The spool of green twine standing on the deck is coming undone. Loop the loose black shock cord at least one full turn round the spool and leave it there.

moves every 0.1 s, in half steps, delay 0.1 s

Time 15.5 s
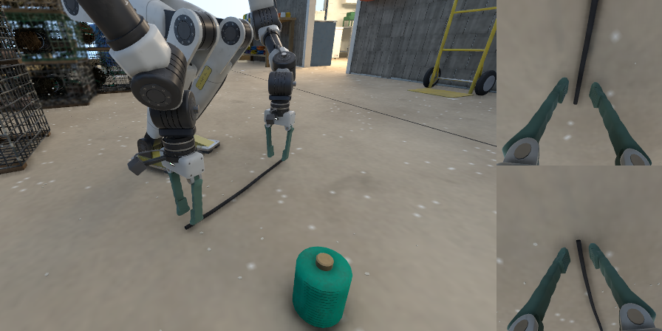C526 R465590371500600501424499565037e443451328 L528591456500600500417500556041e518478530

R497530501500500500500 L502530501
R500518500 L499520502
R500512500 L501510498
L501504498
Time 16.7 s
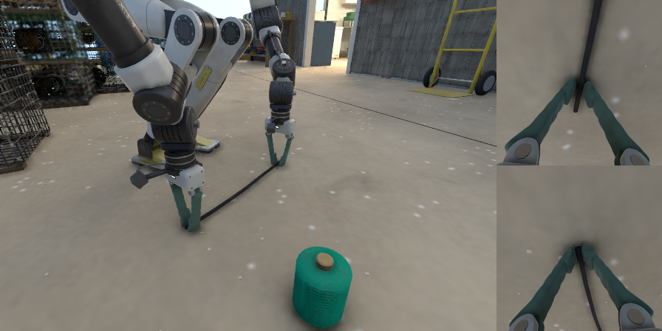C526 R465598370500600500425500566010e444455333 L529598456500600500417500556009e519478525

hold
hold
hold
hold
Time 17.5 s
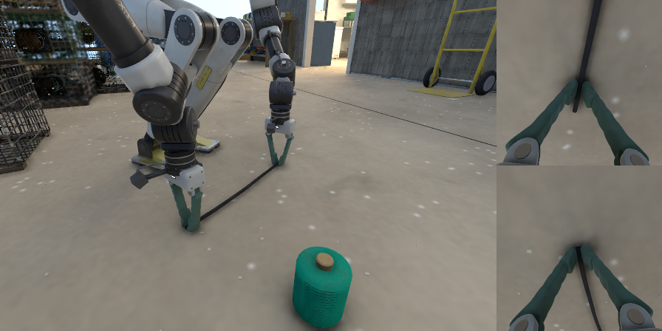C526 R465598370500600500425500566008e444455333 L529598456500600500417500556008e519478525

hold
hold
hold
hold
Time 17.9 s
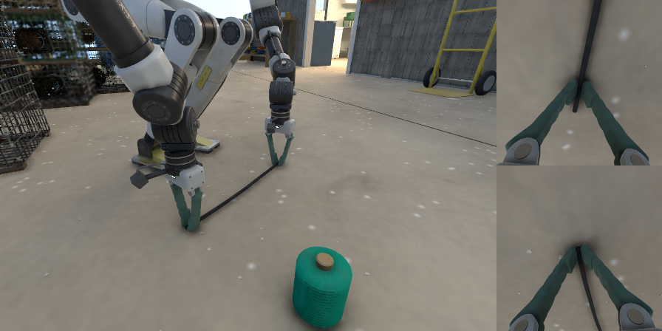C526 R465598370500600500425500566008e444455333 L529598456500600500417500556008e519478525

hold
hold
R502498504500510500500 L503498502500490500500
R507496512500524500500 L505496503500476500500
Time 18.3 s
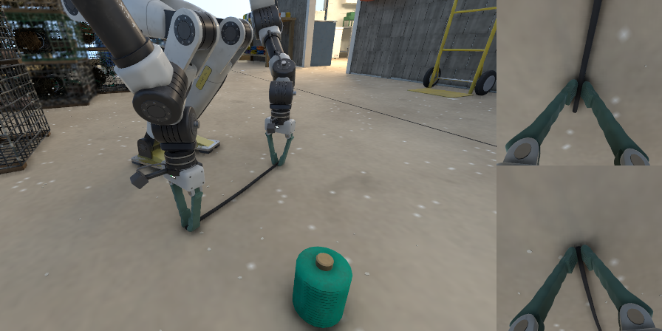C526 R465598370500600500425500567008e444455333 L529598456500600500417500555008e519478525

R515494524500546500500 L509496504500458500500
R524492537500564500500 L514494504500444500500
R536494554500574500500 L522492510500440500500
R546496573500576500500 L527492513499446497500
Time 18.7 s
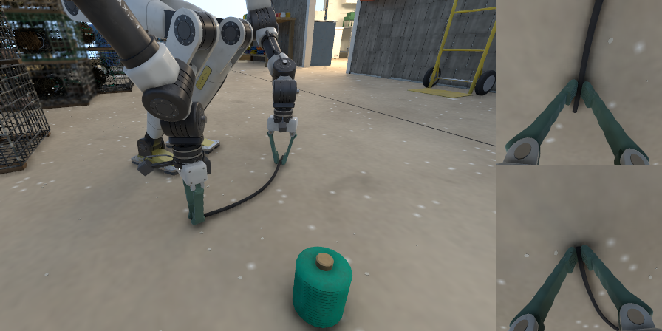C526 R469596376500600500455500589008e441457335 L532597458500600500403500524008e515479526

R556496591500568500500 L531494515499458497500
R563496602500558500500 L534494517500468500500
R567498607500548500500 L537496517500474500500
R567500610500544500500 L534498517500478500500
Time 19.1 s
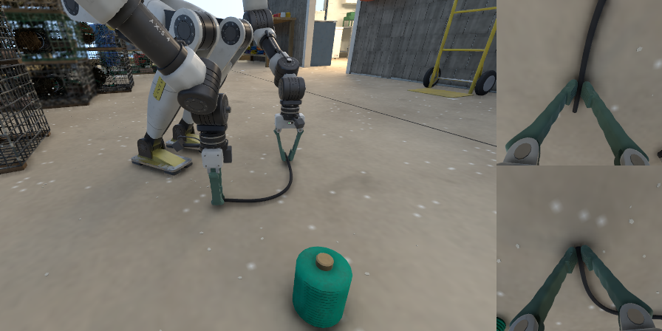C526 R481596396500600501502499600008e442466347 L539595461500600500400500495008e512480529

R570498609498542499500 L534498517501482498500
R567498607498544499500 L535496516500484500500
R566498597500556500500 L536496511500482500500
R560500584500570500500 L534496506500482500500
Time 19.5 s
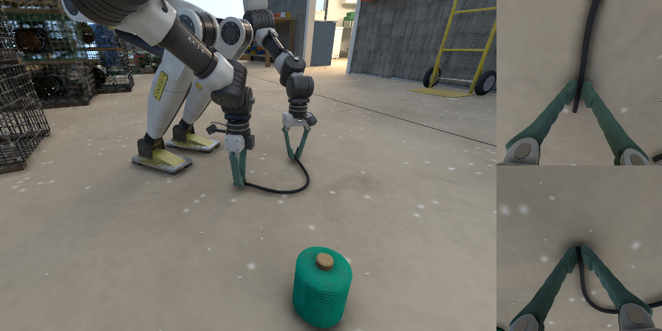C526 R496596420500600500535500594008e449475367 L546595464500600500402500481008e512479530

R549500553498580499500 L529496495500484500500
R533500526496586500500 L523498486501486503500
R523500508496588500500 L516498479500488504500
R520500506494590501500 L512498477498490506500
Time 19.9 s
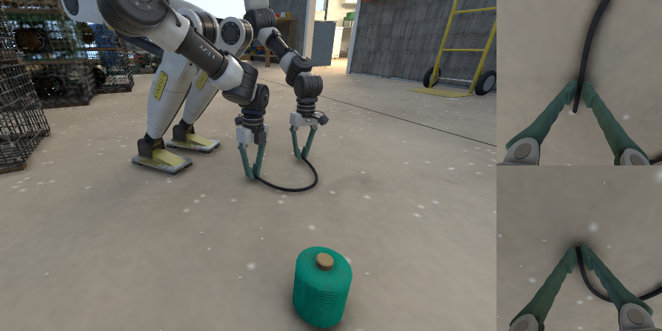C526 R504595429499600500577501563008e450479384 L551594463499600500405499470008e513479526

R519500503494590501500 L509498475498492506500
R517500504493588503500 L508496472497494508500
R514500500494588506500 L504496472497494508500
R516498501494588506500 L501498472495494508500
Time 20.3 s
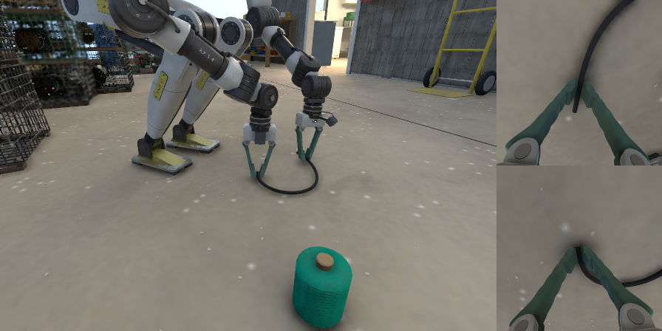C526 R509595431495600498600505493008e448480395 L554594457493600498407493464008e516478519

R514500500496588507500 L502498471495494508500
R516500498497588505500 L501498472496494509500
R514500497497588505500e515496529 L500498474497494508500
R515500495497588505500e516496515 L496498476497494508500
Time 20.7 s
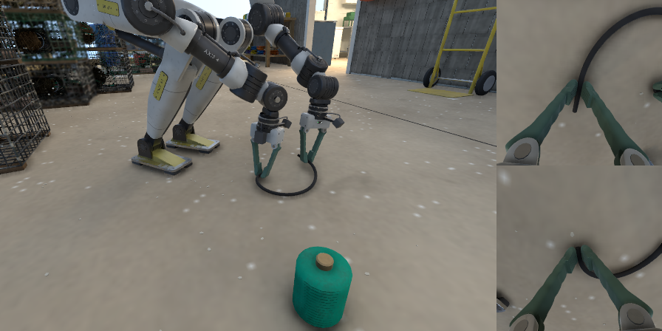C526 R512595430490600500579508439008e449479406 L554593452488599494409487460008e518477513

R516500494500586504500e514498511 L495498478497496508500
R513500494501584506500e507498514 L495496475496496507500
R514498493500584504500e504498512 L492496476496496507500
R517498492500584504500e501498510 L491496473497496505500
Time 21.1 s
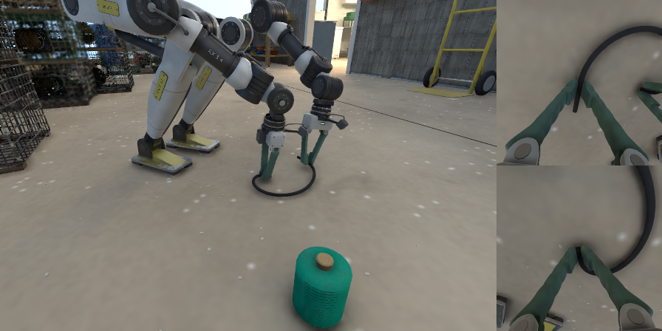C526 R515595429488599508518510402008e452479410 L553593446482598491412480457008e521475507

R515498491501584503500e498500511 L492496471497496505500
R515498491502584504500e493498510 L490498475497496508500
R515496491502584504500e493500510 L490496475497496508500
R516498489502584504500e490500508 L490496475496498507500
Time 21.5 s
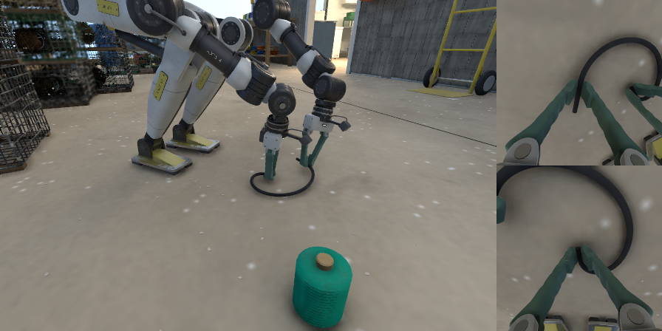C526 R519595427492599515457510410008e452478412 L551592440478597488414475455008e523473502

R516498489503584502500e489502502 L491496480496498507500
R520498487505584503500e490500505 L496494481496496507500
R523498486505582503500e491500503 L496494483496494509500
R524498489506580502500e491500506 L500494488495494508500
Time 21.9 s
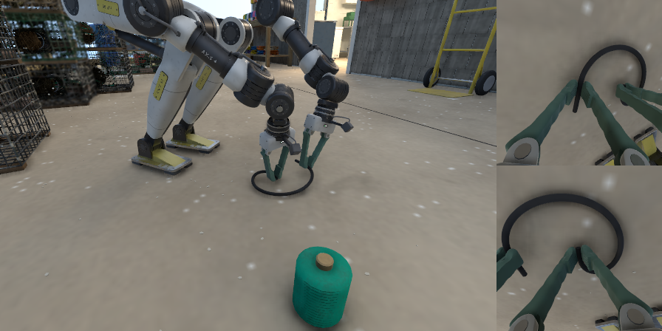C526 R523594424501598520412510453008e450478413 L549591436473595485417469454008e525471498

R525498490506576502500e494498506 L505492492493494507500
R529498492506572502500e498500503 L506490494493494507500
R534498491507568500500e503500499 L510488495492492509500
R536498492508566498500e504500498 L514486493489492510500
